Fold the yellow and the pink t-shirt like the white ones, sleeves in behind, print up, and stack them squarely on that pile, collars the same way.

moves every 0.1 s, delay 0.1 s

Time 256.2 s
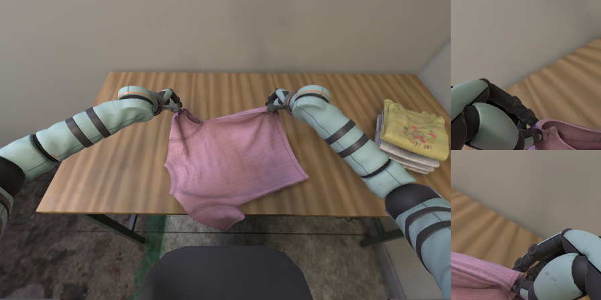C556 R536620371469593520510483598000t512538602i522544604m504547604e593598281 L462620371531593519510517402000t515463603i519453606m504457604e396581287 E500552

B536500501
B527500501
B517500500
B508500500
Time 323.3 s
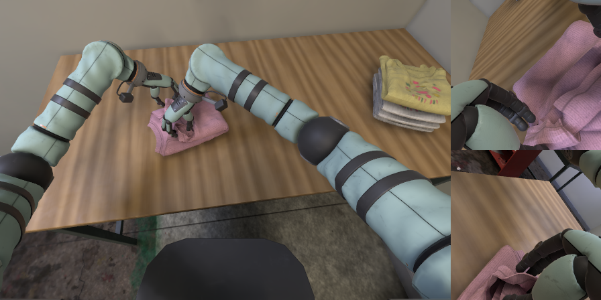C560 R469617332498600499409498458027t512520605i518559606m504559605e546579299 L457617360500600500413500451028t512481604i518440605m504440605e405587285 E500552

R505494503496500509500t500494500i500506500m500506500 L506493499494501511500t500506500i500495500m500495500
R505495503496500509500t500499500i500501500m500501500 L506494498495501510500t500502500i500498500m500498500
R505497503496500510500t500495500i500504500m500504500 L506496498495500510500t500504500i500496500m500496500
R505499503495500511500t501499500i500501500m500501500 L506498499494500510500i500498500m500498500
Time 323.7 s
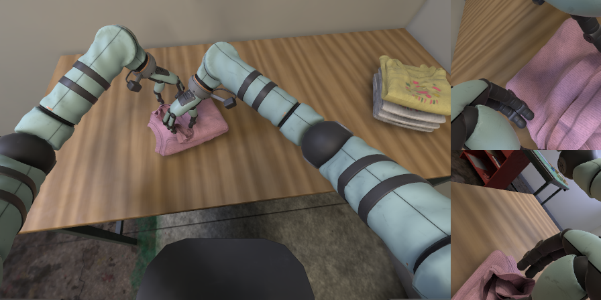C560 R470615334485599494411484458035t512516605i518563606m503564605e548582298 L458615360486599492414484452037t512485604i518436605m504436605e408581291 E500552

R505499503495501511500t501496500i500503500m500503500 L507499499494501511500t500503500i500497500m500497500
R505500504495501511500t500499500i500501500m500501500 L507499499494501511500
R505501504495501511500t500497500i500503500m500503500 L507500499495501510500t500502500i500498500m500498500
R504501503496501509500m500502500 L506500499496501509500i500498500m500498500
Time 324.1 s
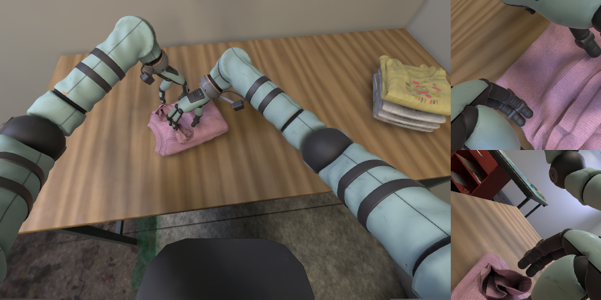C560 R472615336467593485415464461040t513513605i518566606m503566605e549585297 L460615359468593483418464456043t512488604i518433605m503433605e415576297 E500552

R503501502497501507500t500497500m500502500 L505500498497500507500
R502501501498500505500 L503500497498500504500
R500503499 L501503497499500502500t501501500
R499506498 L499506497
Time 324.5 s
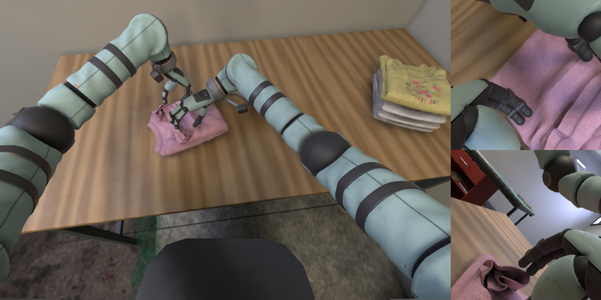C560 R472617337458589482419454463045t513510605i518568606m503568605e548586296 L461616359460589479421455458045t512489604i518431605m503431605e419573300 E500552

R498507498 L498506496
R496505498 L497505496
R495502497 L496503495
R494500496 L495500495
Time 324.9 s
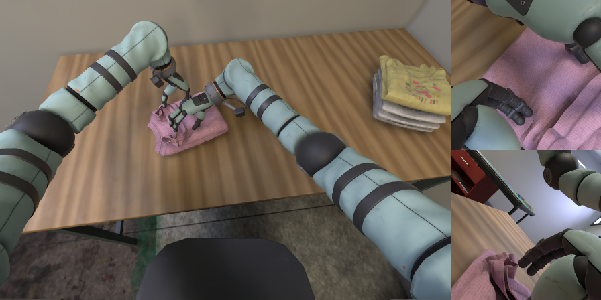C560 R471620337458589481419454463045t513510605i518568606m503568605e546586295 L460620358460589479422455458046t513490604i518431605m503431605e419575299 E500552

R493498495 L493498494
R492498494 L491498494
R491498493 L490499494
R490498493 L489499494
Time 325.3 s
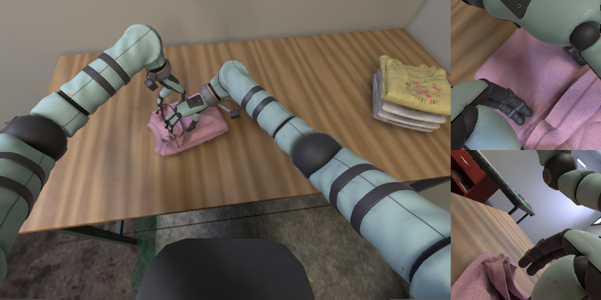C560 R467620335458589482419454463045t513510605i518568606m503568605e544586295 L457620356460589479421455458046t513490604i518431605m503431605e415576297 E500552

R490498493 L489498493
R490499492 L489498493
R490499492 L490498493e494504495
R490498493 L490499494
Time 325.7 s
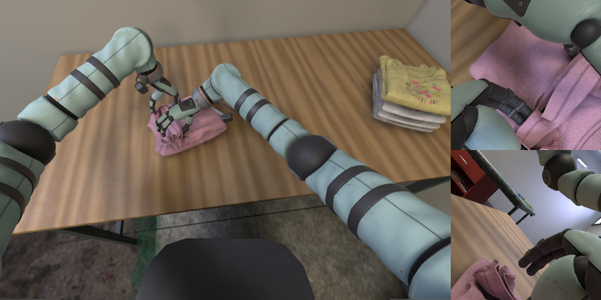C560 R462620332458589482419454463046t513510605i518568606m503568605e542587294 L452620353460589479421455458046t513490604i518431605m503431605e410576294 E500552

R490498493 L490499494
R491499493e495497501 L491499494
R491499493e496496502 L491499494
R491499494e495496501 L492499494
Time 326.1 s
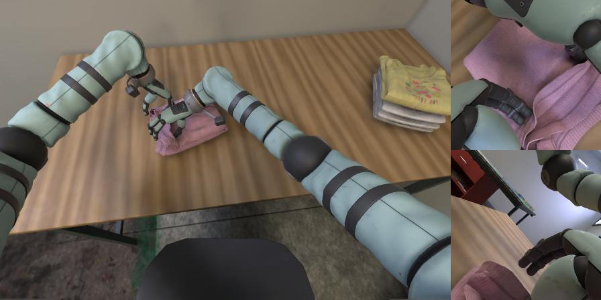C560 R457620330458589482419455463046t513510605i518568606m503568605e540586293 L447620351460589479421455458046t513490604i518431605m503431605e407578292 E500552

R491499494e494495501 L492499494
R491499493e494495500 L491500494
R491499493e493496500 L492500495
R492500494e493496500 L492499495
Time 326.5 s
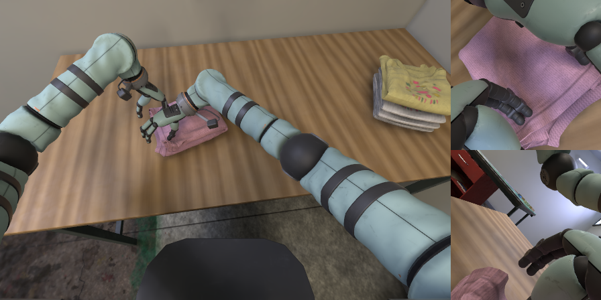C560 R453621328458589482419454463046t513510605i518568606m503568605e538585294 L443621349460589479421455458046t513490604i518431605m503431605e403578289 E500552

R492500494e493495500 L491499494
R491499493e492495500 L491500494
R490499493e491495499 L491500494
R490499493e491495499 L491499494
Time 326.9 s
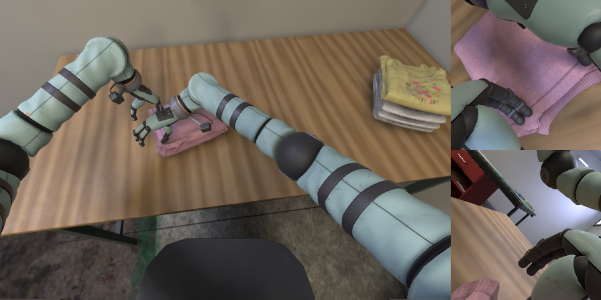C560 R448622326458589482419454463046t513510605i518568606m503568605e536584294 L439621347460589479421455458046t513490604i518431605m503431605e400578287 E500552

R491499493e491495499 L491499494
R492499494e492495499 L492499494
R494499495e494495500 L495499496
R497499496e495495500 L497499497
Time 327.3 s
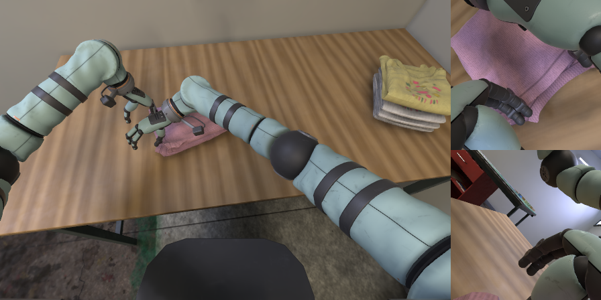C560 R444622323458589482419455463046t513510605i518568606m503568605e533582293 L435622345460589479421455458046t513490604i518431605m503431605e397578284 E500552

L499499498
R501498498
hold
hold
hold
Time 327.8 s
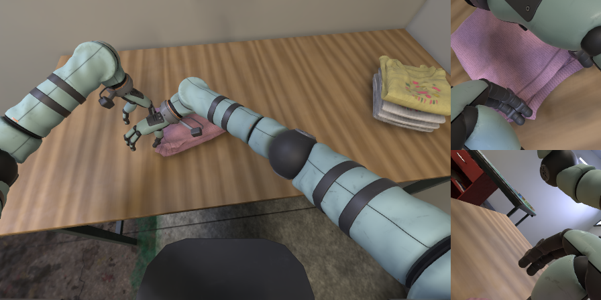C560 R443622323458589482419454463046t513510605i518568606m503568605e532581293 L434622345460589479421455458046t513490604i518431605m503431605e396579284 E500552

hold
hold
L502498499
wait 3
R501494498501501499500t500501500 L500494498500500499500i500501500
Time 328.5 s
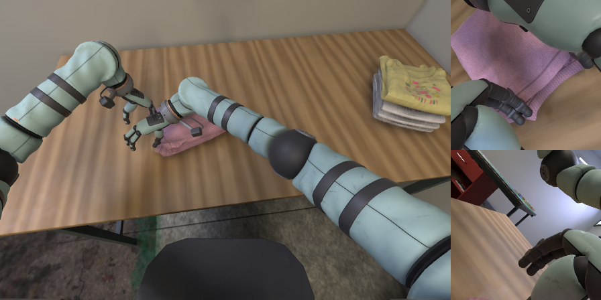C560 R443622323458589482419454463046t513510605i518568606m503568605e532581293 L435622345460589479421455458046t513490604i518431605m503431605e396579284 E500552

R500489498501503498500 L499490498501500498500m500501500
R499485497501504497500e512493509 L499485498502500497500
R499483497501506496500m500499500e514488512 L499483498502500497500t500499500
R500485498501507496500e512489510 L499485498502500497500
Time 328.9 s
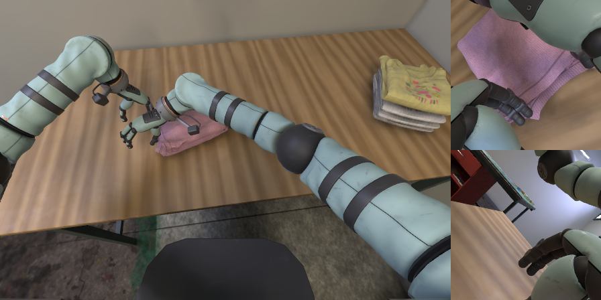C560 R443618323461591485415458467045t513511605i518568606m503568605e536580296 L434618344463591480420458457045t513490604i518432605m503432605e394577283 E500552

R500488498501507496500e510491507 L499488498502500496500
R501493498501507497500 L500493499502500496500
R502495499501508497500 L502496500501500496500
R504497499500510497500 L503498500501501496500
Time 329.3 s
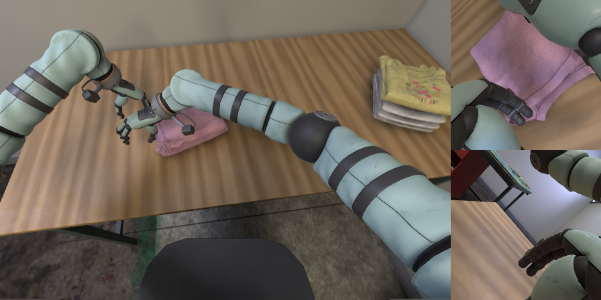C560 R442615323465593491410464476044t513511605i518568606m503567606e541576300 L434614344468593483418464456045t513489604i518432605m503432605e392576281 E500552

R506498500499511497500 L505498501502501497500
R507497501499512496500 L506497502503500497500
R508497502500513496500 L507497503502500496500
R509497503499515496500 L508498503502500496500
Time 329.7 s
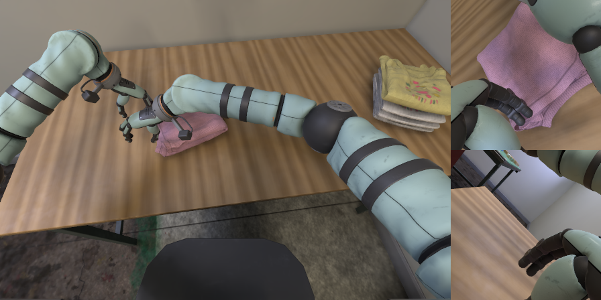C560 R445614324469595496405469493044t513511605i518568606m503567606e547573302 L436614345473595486415470456045t513489604i518432605m503432605e392578281 E500552

R509497503498515496500 L508498504503500496500
R510498504498516496500 L509498505503500496500
R512498504499517497500e507479507 L511498505502500495500
R512497504498517497500 L511498505502500496500
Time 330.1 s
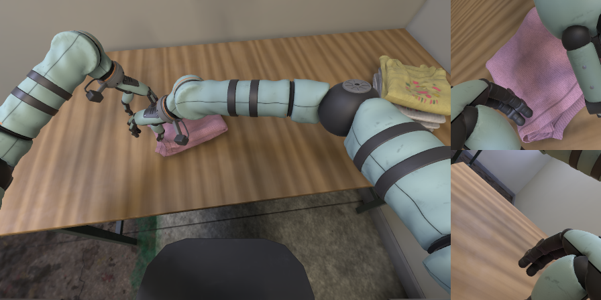C560 R449614326475597501405475517044t513511605i518568606m503567606e552565306 L439614348480597489414477455045t513489604i518432605m503432605e394579281 E500552

R512497504498517496500 L511498505502500496500
R513498505498518496500 L512498506503500496500
R513498506498519497500 L512497507503500496500
R514498506498519497500 L513497506502500496500
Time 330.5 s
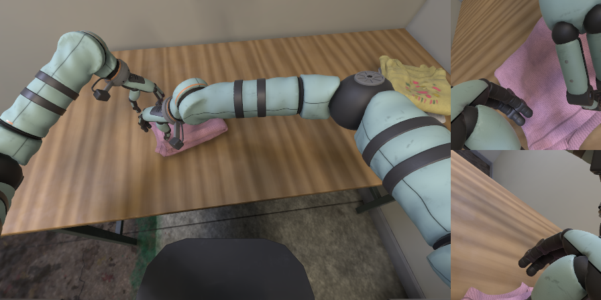C560 R454614329480598504411480542044t513511605i518568606m503567606e555562307 L444614351486599493412484454045t513489604i518432605m503432605e396581282 E500552

R514498506498518496500 L513498506502500496500
R513498506498517496500 L512498506503500496500
R513498505498517497500 L512498506503500496500
R513498505498517497500 L512498506502500496500
